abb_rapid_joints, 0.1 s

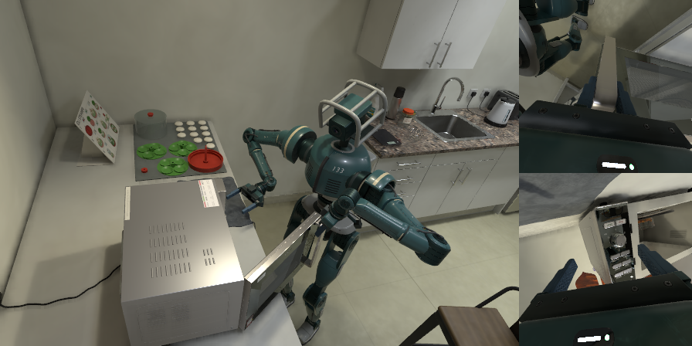R joints 2 72 -63 140 -57 -71 -75, 366 -259 1011, 99 -2 -15, 2 100 0, 110. L joints 102 65 -81 139 -70 82 -4, 292 160 1145, 5 -29 -96, 99 16 0, 33. Torso joints 484. Base. Camera 1153 611 2056, -59 -56 -59, -74 66 11
T_ROB_R: MoveAbsJ [1.9,72.3,-62.7,140.2,-57.4,-70.8,-74.8], vmax, fine, tool0;
T_ROB_R: g_MoveTo 110.0;
T_ROB_L: MoveAbsJ [101.6,64.9,-80.9,139.4,-70.4,82.1,-4.4], vmax, fine, tool0;
T_ROB_L: g_MoveTo 32.9;
Set_torso [483.7];
Set_base [0.0,0.0,0.0];

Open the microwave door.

T_ROB_R: MoveAbsJ [4.0,65.7,-62.6,139.6,-55.0,-71.4,-81.6], vmax, fine, tool0;
T_ROB_L: MoveAbsJ [99.2,76.1,-79.2,136.1,-67.1,87.3,-25.7], vmax, fine, tool0;
T_ROB_L: g_MoveTo 20.4;
Set_base [-0.1,0.1,0.0];
